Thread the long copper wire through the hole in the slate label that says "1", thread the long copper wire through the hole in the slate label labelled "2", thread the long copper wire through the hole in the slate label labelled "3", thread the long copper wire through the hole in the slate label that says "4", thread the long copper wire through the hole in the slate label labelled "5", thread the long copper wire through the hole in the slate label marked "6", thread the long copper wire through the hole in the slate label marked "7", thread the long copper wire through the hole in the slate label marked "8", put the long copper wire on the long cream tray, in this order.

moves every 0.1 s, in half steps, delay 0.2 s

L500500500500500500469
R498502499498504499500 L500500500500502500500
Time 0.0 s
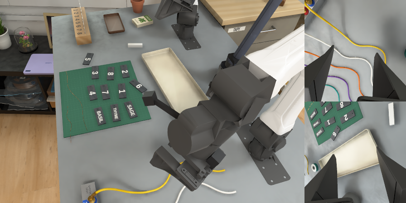C548 R506622459459581458488541590075 L508630325472596502559515579075

R495502497495510497500 L501500503500506500500
R489506495491520496500 L500500507497512501500
R483508489487528494500 L499500512496520502500
R479512488484536492500 L499500516493528503500
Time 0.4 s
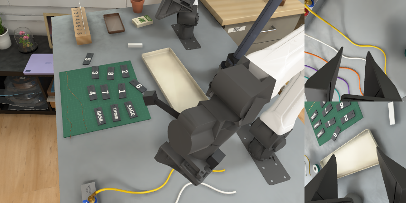C548 R506622459459581458491543590075 L508630325472596502561516578044

R477512484481538489500 L499500523493538503500
R477512484478540490500 L499500526493544503500
R476512486478542490500 L498498528492546504500
R477512484480544491500 L498498528492546504500
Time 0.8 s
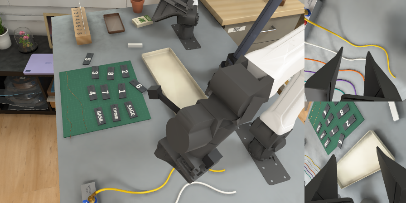C548 R502623457454579459511551585075 L508630328472596504573519566044

R476514486481544489500 L498498528491548503500
R476516486479544488500 L499500526491548503500
R476516486479544488500 L500500524491548506500
R476514486478542490500 L502500523491546506500
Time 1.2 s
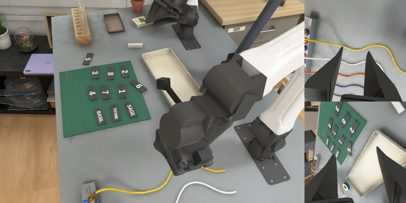C548 R499625454450577461532559574075 L508630332471596506586523546044

R476514486480542491500 L503500521491546506500
R474512485480544491500 L503500521491548506500
R475510483478544490500 L503500521491548506500
R475508483478544490500 L501500520491548506500
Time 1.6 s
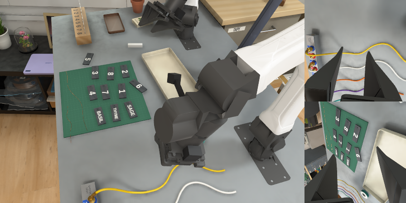C548 R495628452445576465554565553075 L509631337471595509595527516044

R474506485478542490500 L502500518490548508500
R474508485478544490500 L502500518490548508500
R474510485478544490500 L503500517493546507500
R475510483478544490500 L502500516493546507500
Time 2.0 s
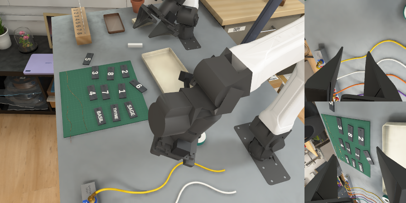C548 R491630449442575470569565530075 L510631340471595512594531487044

R475510483478544490500 L503500514492546509500
R475510483477544492500 L503500514490548508500
R475510483477542492500 L501502513490548508500
R474510485478542490500 L499502512492548509500
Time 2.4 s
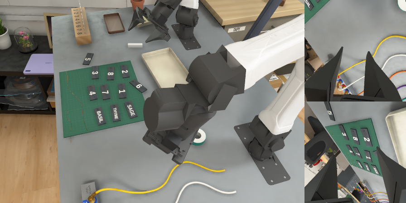C548 R487632447440576476578563503075 L510631343471594516586533461044

R474510485478542490500 L502502511492546509500
R475510483478544490500 L501500510492546509500
R476510482478544490500 L499500509491546511500
R476510482476544489500 L499502509491548511500
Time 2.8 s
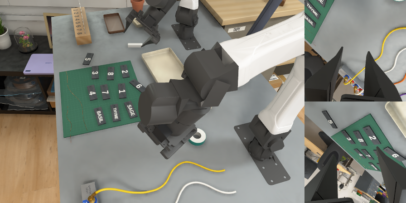C548 R483634444439577481579556476075 L511632344471594518570534438044

R477510484478544490500 L499502509492548509500
R478512485478542490500 L496502507493548510500
R480512484478542490500 L496502507492546512500
R478512485478542490500 L496502507492546512500
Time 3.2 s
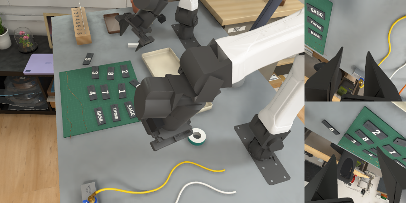C548 R479636441440579487572547449075 L511632346472593521548533419044

R477512484479544488500 L494502508492546512500
R477512484479542488500 L493502507492546512500
R477514484477542487500 L493502507492546512500
R478514485477542487500 L491502506491548513500
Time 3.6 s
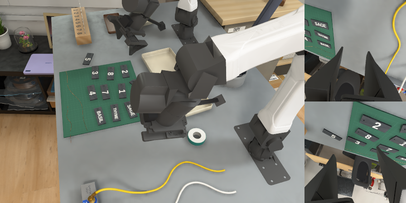C548 R476638439442581491559535427075 L511633347472593525523531408044

R478514485479544488500 L488502507491548513500
R480512484479544488500 L487502505491546513500
R480512484478544490500 L486500507491546513500
R478516483478542490500 L486500507493546514500
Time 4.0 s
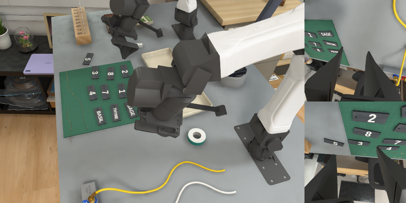C548 R472640436446584495541521411075 L510633348473592527495527404044

R475520480479542488500 L486500507493546514500
R471538475482536491500 L486502507494546513500
R466558472488524492500 L484500509493546514500
R468566472493514496500 L484500509494542513500
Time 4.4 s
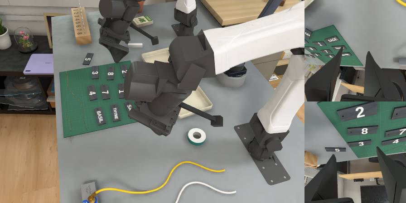C548 R468643433450587497518507402075 L508633349474592530467521408044

R472556474 L487500508495534511500
R481536482 L489500505497522508500
R488518489 L493500503498512503500
hold
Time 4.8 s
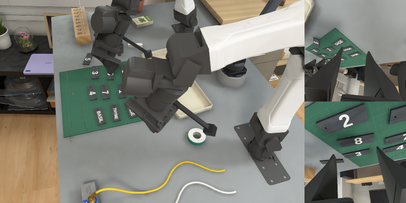C548 R464653429452588498511504401075 L506634350475591533446515417044

hold
R497504498
R497514501498500499500
R499526502497498498500
R499534504
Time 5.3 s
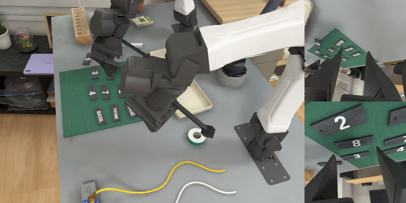C548 R463654428452588498510503401075 L506634350475591533443514419044

R501536506
R501526503
hold
hold
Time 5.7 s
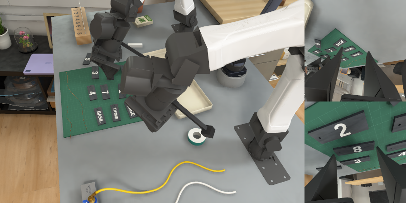C548 R463659429452588496511502401075 L506634350475591533443514419044

R501510503501500498460
R501510503501500498460
R499510502499500497460
R502510501499498497490
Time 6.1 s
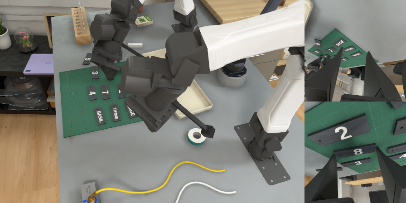C548 R463659429452588497511502401069 L506634350475591533443514419044

R501504498498500499490 L496500502499506502500
R501490498498500499490 L495500504499512504500
R500480483498496499500 L489498505497522508500
R495470458498488499500 L484500509495532511500
R488470429496478502500 L482500512494540513500
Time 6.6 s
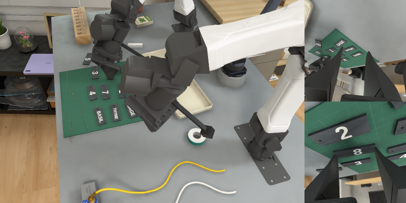C548 R463659429452588496512502401069 L505634350475591533441513420044

R487480405496470502500 L482500512494542513500
R492496401499470502500 L483500510496538514500
R494506409501478498500 L486500510495532511500
R496510427501486498500 L488500507497524508500
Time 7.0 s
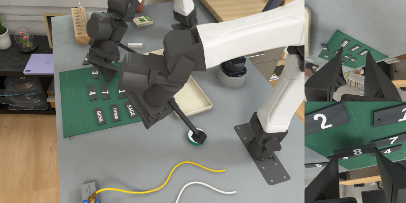C548 R462655419453588490522501402069 L503634352476590535425506434044

R497508447 L491500506498518506500
R499506466
hold
R499502490500498500500
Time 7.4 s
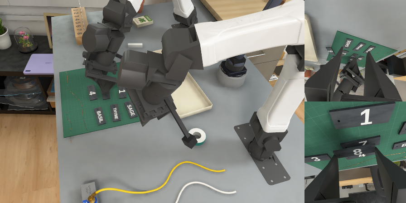C548 R461656406454588486531501405069 L501634352477590537416501446044

hold
hold
R505506496
R505512496502498501500
R506518499
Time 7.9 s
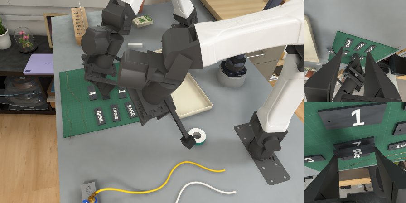C548 R460656404454588486532501405069 L501634353477590537415500447044

R504518501
R503514502503500499500
hold
R500506500
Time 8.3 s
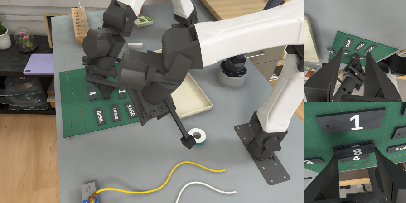C548 R461658404454588485532501405069 L501634353477590537415500447044

hold
R501506498502500501510
hold
R500506500
R500506500501500498500
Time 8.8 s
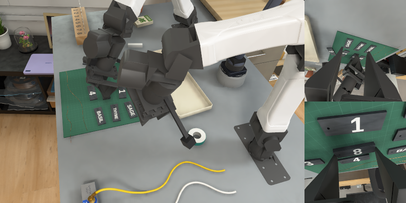C548 R461658404454588486532502405075 L501634353477590537415500447044

R502508501
R503512499
R502516501
hold
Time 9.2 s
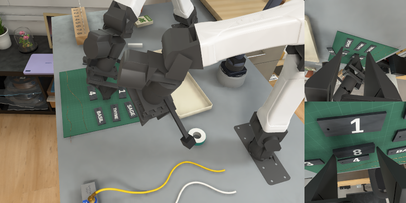C548 R461658404454588486532502405075 L501634353477590537415500447044

R502510501501500498500
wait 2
R502510501501500498460
R502510501501500498460
R502510501499500497460
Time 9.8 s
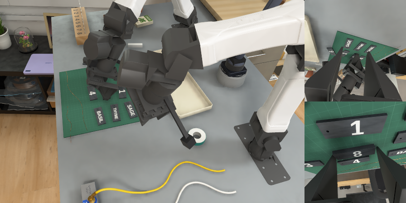C548 R461659404454588486532502405075 L501634353477590537415500447044

R501510503499500497490
R504500501501500498490
R504484501501498498490
R513472506500492500500
R532466507497480501500
R548468511496468502500
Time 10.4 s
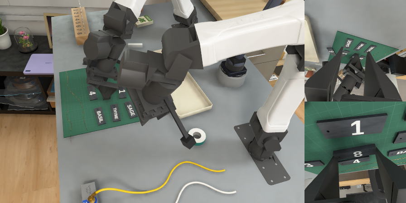C548 R461659404454588486532502405069 L501634353477590537415500447044

R564478512496460502500
R572488515496456502500
R575496517499454502500
R574500519499458502500
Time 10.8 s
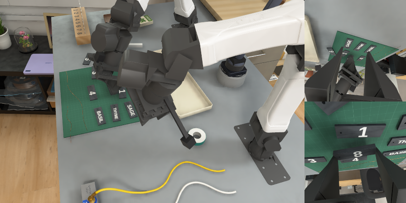C548 R468655406457588479546502411069 L501634353477590537415500447044

R573500517499464502500
R567502519497474501500
R555502515
R537502510
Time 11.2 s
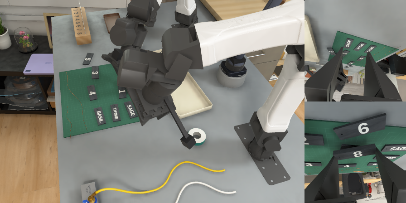C548 R479655409462588470565502424069 L501634353477590537415500447044

hold
hold
hold
R503500495
